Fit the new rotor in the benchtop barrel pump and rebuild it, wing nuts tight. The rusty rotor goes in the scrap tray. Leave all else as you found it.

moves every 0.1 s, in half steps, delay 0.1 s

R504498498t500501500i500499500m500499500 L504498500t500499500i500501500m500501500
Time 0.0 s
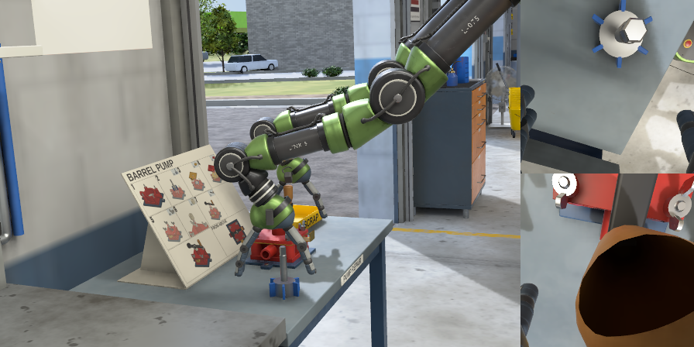C511 R519612697500600500401500514126t500425646i512574647m488574647e582526688 L503612588500600500599500486126t500575645i512426647m488426647e567526579

R493490499499490503500t500509500i500491500m500491500 L503496501500510500500t500491500i500509500m500509500
R479476500499474507500t500512500i500488500m500488500 L498492501501524502500t500488500i500512500m500512500
R462460498499450510500t500511500i500489500m500489500 L496488505501548502500t500489500i500511500m500511500
R449446494498426513500t500510499i500490499m500490499 L496482509503570501500t500489500i500511500m500511500
R445436487496408514500t500511500i500489500m500489500 L495476516504588500500t500489500i500511500m500511500
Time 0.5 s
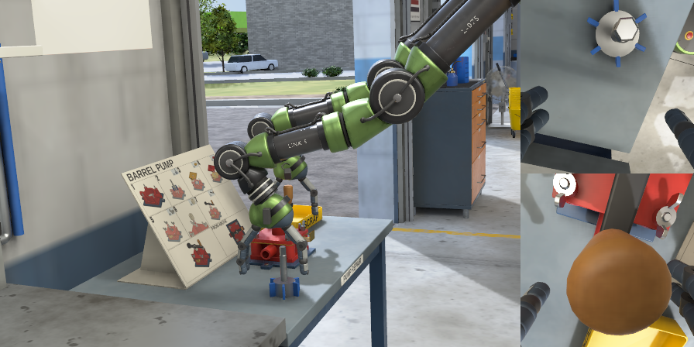C511 R514608697496600499400496493103t500439646i512559647m488559647e581525687 L502611588499600501594501467104t500561646i512440647m488440647e567526580

R446434477495396512500t500511500i500489500m500489500 L494468522507598501500t500489500i500511500m500511500
R454432470494392510500t500512500i500488500m500488500 L492462527507600501500t500489500i500511500m500511500
R465434464494392506500t500511500i500489500m500489500 L490458533507602501500t500489500i500511500m500511500
R476436460495392503500t500511500i500489500m500489500 L490452537507602501500t500489500i500511500m500511500
R488438457496392502500t500511500i500488500m500488500 L490448540507602501500t500489500i500511500m500511500
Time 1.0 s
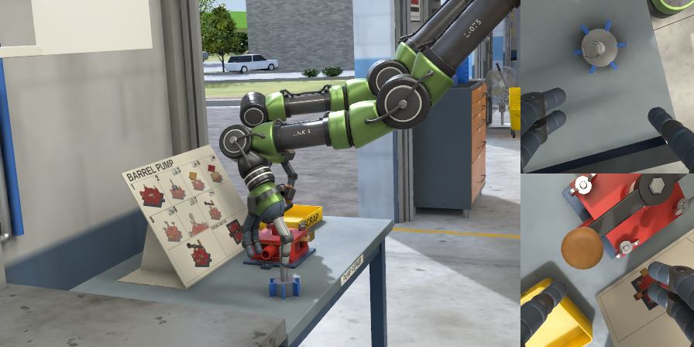C511 R504596691494599490428488431069t500456646i512542647m488542647e582526681 L500604594501600506554504416070t500544646i512457647m488457647e573530585

R497440456499392503500t500512500i500488500m500488500 L488442541505602502500t500489500i500512500m500512500
R504440457500392504500t500512500i500488500m500488500 L489440542506602503500t500488500i500512500m500512500
R509442461503392505500t500509498i500493499m500493499 L491438541505602504500t500495499i500504499m500504499
R512442464506392506500t500503500i500497500m500497500 L491438541503602505500t500484496i500512497m500512497
R511440467507392508500t500508498i500494499m500494499 L491438541501602506500t500496499i500503499m500503499
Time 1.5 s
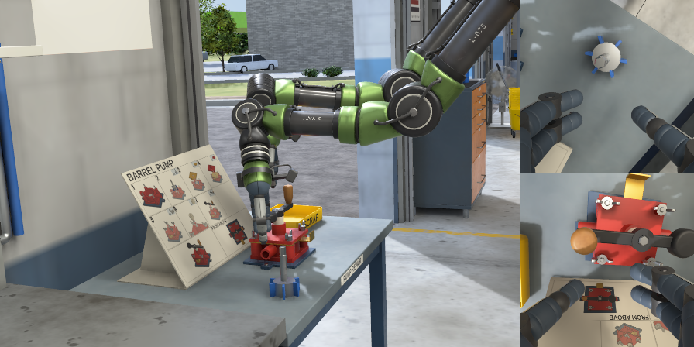C511 R504584683499599487492487401040t500471645i512529646m488529646e590533676 L497593602504600508489509401041t500529645i512471646m488471646e579535587

R510438467508392507500t500517495i500487497m500487497 L489440542499602507500t500486496i500511498m500511498
R508438464508392507500t500505499i500496499m500496499 L487440543499600507500t500504502i500499502m500499502
R507436462510392506500t500494502i500504501m500504501 L488442545498600505500
R508436457510392506500i500507502m500507502 L486440546497602506500i500496501m500496501
R511434453511392508500 L487438548497602506500i500498500m500498500
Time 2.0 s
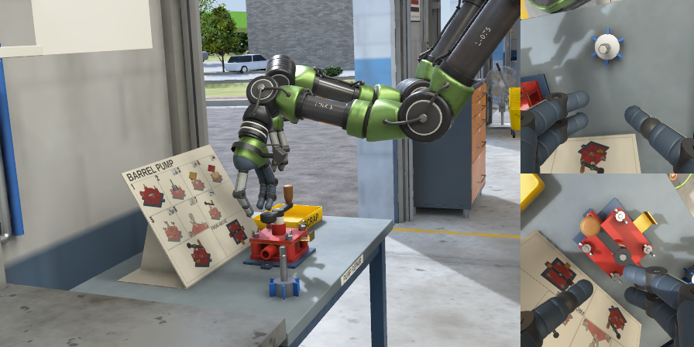C511 R505574677502600493554493416031t500476644i512525646m488525646e597538674 L495583610505600505434507425035t500526645i512474647m488474647e584537588

R512440455511404508500 L490436549498602508500
R511450462508422507500 L490434549498602508500
R509466475506448503500 L493440542498590508500
R506480485504472503500 L494450535498572508500
L496464522499548507500
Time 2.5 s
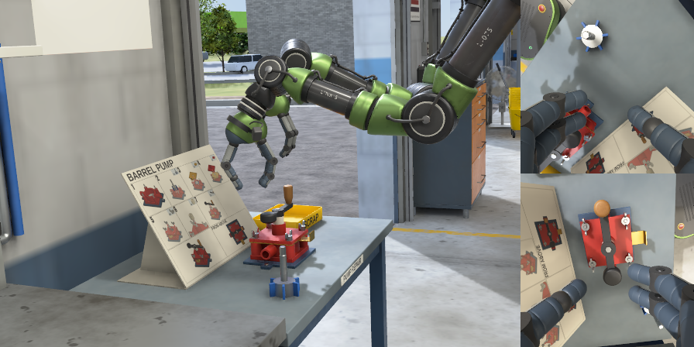C511 R507564670500600500590499457038t500472645i512527647m488527647e602541673 L493571619502600500402502482038t500528646i512473647m488473647e586538589

hold
hold
L503496501
hold
L504498500500500500500
hold
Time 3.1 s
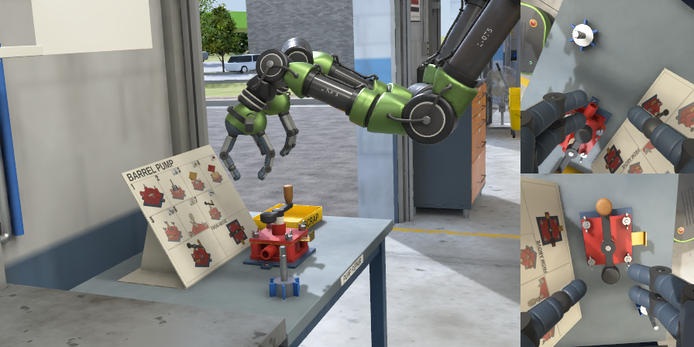C511 R507563669500600500592500460038t500472645i512527647m488527647e602541673 L492568621500600500400500497038t500528646i512473647m488473647e586538589

hold
hold
R504498500 L504498500
R506498499
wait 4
R502500499
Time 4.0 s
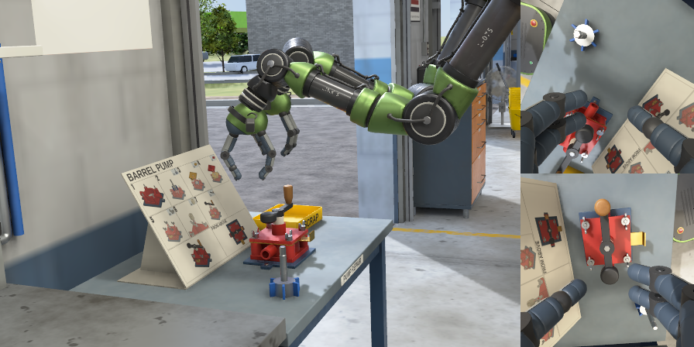C511 R507563669500600500592500460038t500472645i512527647m488527647e603541673 L492568621500600500400500497038t500528646i512473647m488473647e586538589

R502508499e496508500 L502508499e496508502
R502524499e496524500 L504524498e496524502
R503544501e496542502 L504544498e498542501
R503562501e498554501 L502562499e498554501
R503568501e500558500 L502566499e498558501
R502566499e498558501 L502566499e498558501
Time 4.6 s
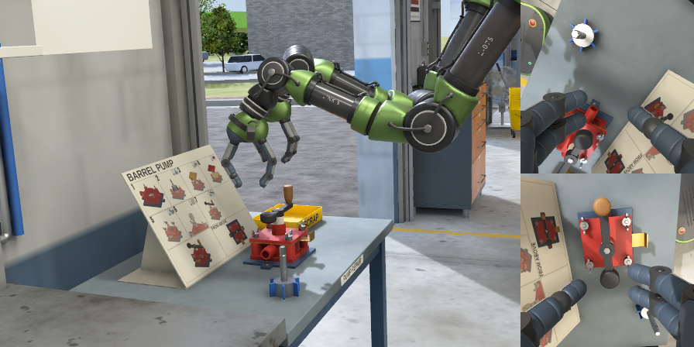C511 R507571669500600500592500460038t500472645i512527647m488527647e603549673 L492575621500600500400500497038t500528646i512473647m488473647e586546589

R502560499e498556501 L503560501e498556501
R502554499e496556500 L504556500e496554502
R502550499e496554500 L504552500e496554502
R503540501e491552500 L502540499e492552502
L502524499
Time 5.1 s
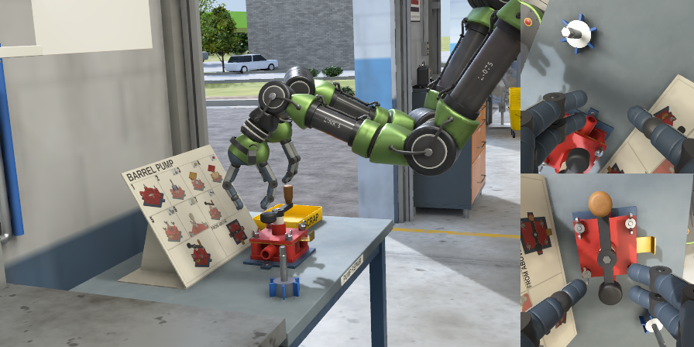C511 R507581669500600500592500460038t500472645i512527647m488527647e603558673 L492586621500600500400500497038t500528646i512473647m488473647e587555589

hold
R502502499
hold
hold
R502518499
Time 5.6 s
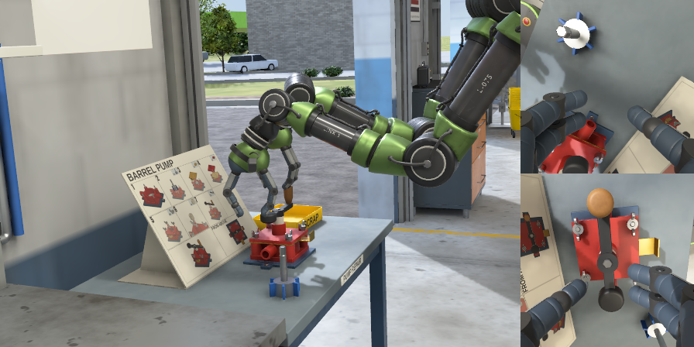C511 R507584669500600500592500460038t500472645i512527647m488527647e602562673 L492589621500600500400500497038t500528646i512473647m488473647e586560589

R501536497
R501558497
R499570498
R501570497
R502560499
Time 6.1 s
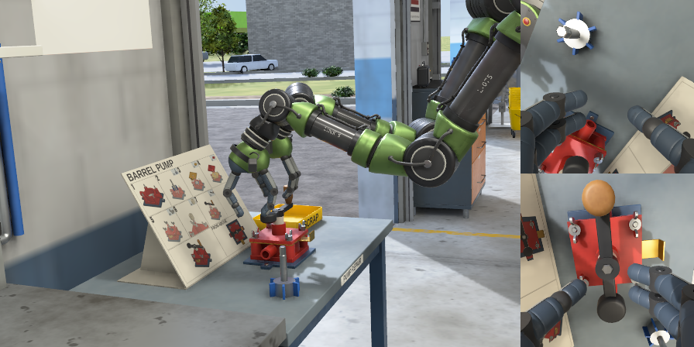C511 R507592669500600500592500460038t500472645i512527647m488527647e604563673 L492589621500600500400500497038t500528646i512473647m488473647e586560589

R502548499
R502538499
R502524499
hold
hold
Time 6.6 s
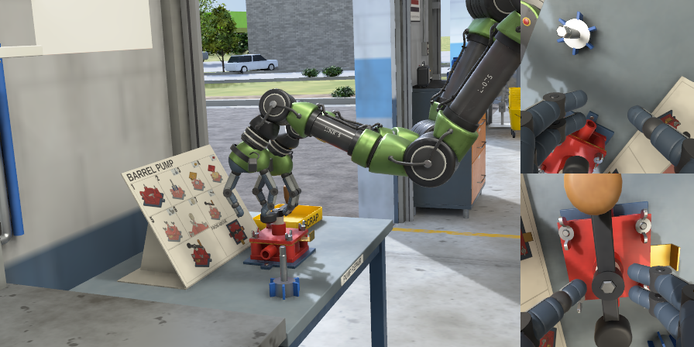C511 R507602669500600500592500460038t500472645i512527647m488527647e607564673 L492589621500600500400500497038t500528646i512473647m488473647e586560589

hold
hold
R501500502t500505500i500495500m500495500
hold
R501502502t500505500i500495500m500495500
Rt500505500i500495500m500495500
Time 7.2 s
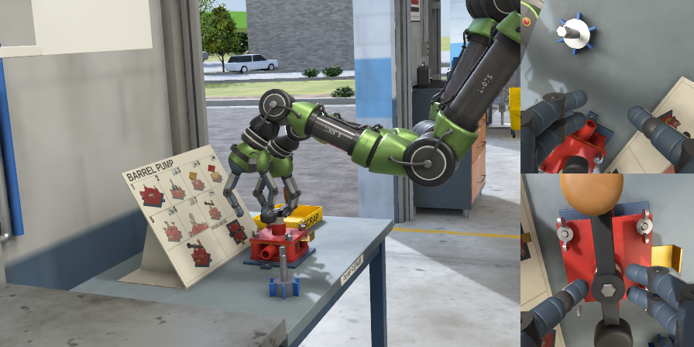C511 R507602669500600500592500460031t500475646i512524647m488524647e607565673 L492589621500600500400500497038t500528646i512473647m488473647e586560589

Rt500505500i500495500m500495500
Rt500502500i500495500m500495500
Rt500499500i500498500m500495500
Rt500507497i500495498m500495498
Rt500520492i500487495m500487495
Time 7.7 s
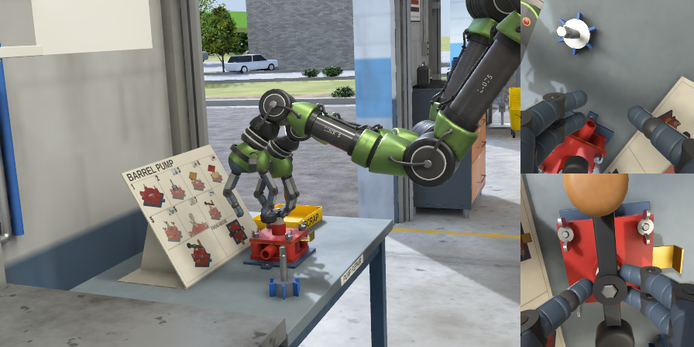C511 R507602669500600500592500460023t500478646i512519647m488518647e607565673 L492589621500600500400500497038t500528646i512473647m488473647e586560589

R502498499t500530486i500479491m500480491
R502494499t500530484i500477490m500477490
R502490499i500476490
R504484498t500528485
R504480498t500528486i500475489m500476489
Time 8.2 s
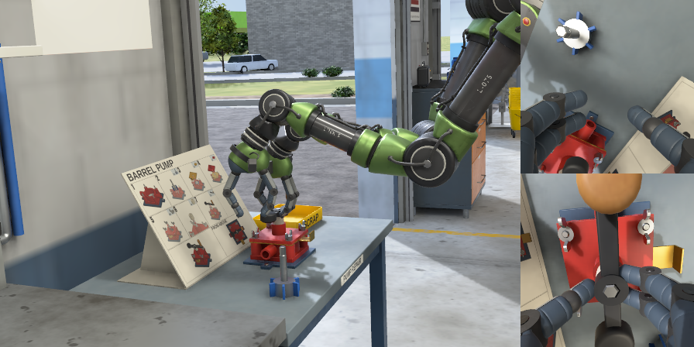C511 R506602669500600500592500460018t500482644i512519646m488518646e607564673 L492589621500600500400500497038t500528646i512473647m488473647e586560589

R504470498t500525488i500477490m500478490
R505464502t500520492i500481493m500483493 L505498504
R524462510t500521491i500481492m500482493 L511498524500504500500
R547470520t500524489i500478491m500480492 L519498551500508500500
R582486533t500527487i500476490m500478490 L529498587500512500500
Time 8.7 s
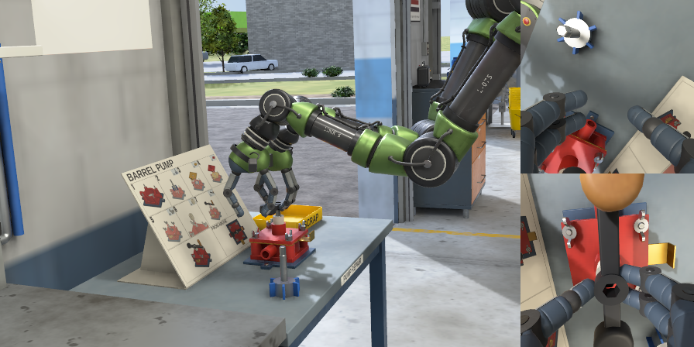C511 R508597669500600500592500460019t500482644i512519647m488518646e608565674 L493589623500600500400500498038t500528646i512473647m488473647e586560590

R606504545t500528486i500475489m500477490 L538500616500514500500
R619522552 L544502636500514500500
R622540553 L546506644500514500500
R618558550 L545514646500514500500
R611574545 L545524642500514500500
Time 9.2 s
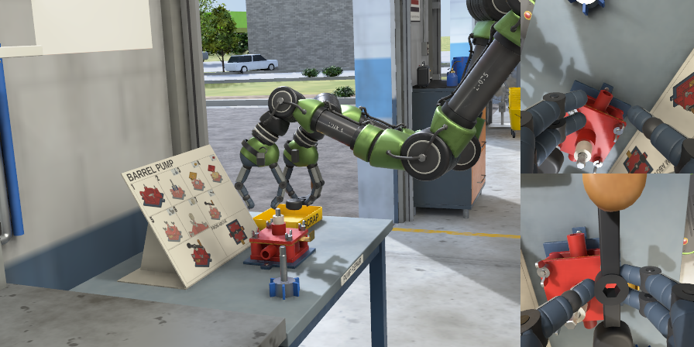C511 R525598677500600500592500460018t500482644i512519647m488517646e623571677 L499589643500600500400500506038t500528646i512473647m488473647e587558598

R599588540 L542538628500514500500
R584598534i500474488m500481491 L537548610501512502500
R566598526 L526562574
R549592519 L515568540503506501500
R530580509 L507564512
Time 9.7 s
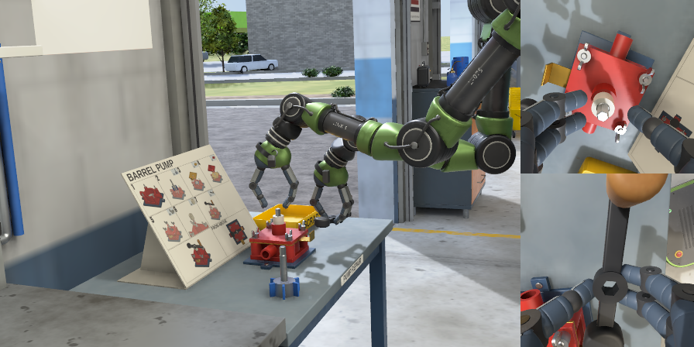C511 R544615685500600500592500460016t500483644i512519647m488515646e645574679 L506597667500600499401500515038t500528646i512473647m488473647e588554608

R515568503 L503550501
R506550499
R504536498 L501514497
hold
hold
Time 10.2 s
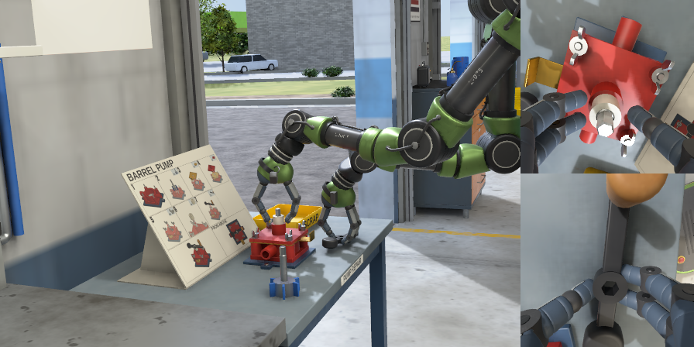C511 R547628687500600500592500460016t500483644i512519647m488515646e650574679 L507606669500600500401500516038t500528646i512473647m488473647e589554608

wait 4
L501498497
hold
hold
Rt500514495i500486495m500490496 L502500499500498500500t500495500i500505500m500505500
Rt500501500i500499500m500499500 L501500502
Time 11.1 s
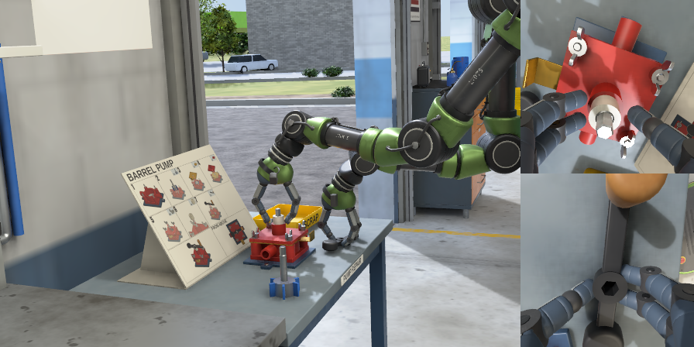C511 R547629687500600500592500460017t500483644i512519646m488515646e650574679 L506606669500600500401500516036t500527646i512474647m488474647e589554608

Rt500499500i500501500m500501500 Lt500494500i500505500m500505500
Rt500498499i500503500m500503500 Lt500494500i500505500m500505500
Rt500498499i500504500m500504500 Lt500494500i500505500m500505500
Rt500493500i500509500m500510500 Lt500494500i500505500m500505500
Rt500482501i500519501m500518501 Lt500497500i500501500m500505500
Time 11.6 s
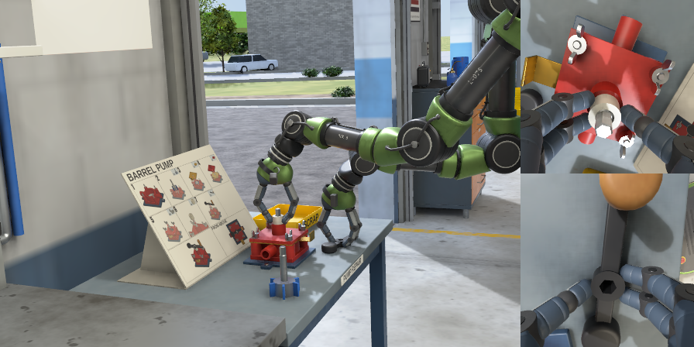C511 R547629687500600500592500460024t500478644i512521646m488518646e650574679 L506607669500600500401500515022t500519646i512480647m488481647e588553609

Rt500485501i500521500 Lt500496498i500503499m500503499
Ri500518500m500512501 Lt500491496i500507497m500507497
R502500499t500497500i500513499m500509500 Lt500487494i500511496m500510496
Ri500502500 L501496497t500490496i500509497m500509497
Ri500495500m500507500 L501492497
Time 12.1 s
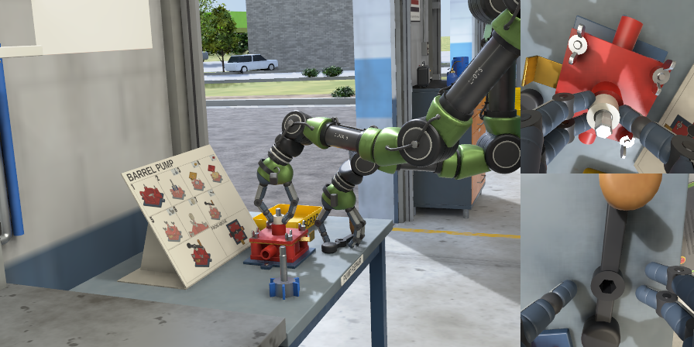C511 R547629687500600500592500460059t500463645i512544646m488535646e650574679 L506607669500600500401500515018t500516645i512481646m488481647e588553609

Ri500492500 L501486497
R502498499t500505499i500497500m500497500 L502480499i500510497m500510497
R502496499t500511498i500495500m500490499 L504474498t500490497
R502490499t500516497i500492499m500485498 L504466498
R502480499t500495501i500498500m500501500 L502452499t500490496
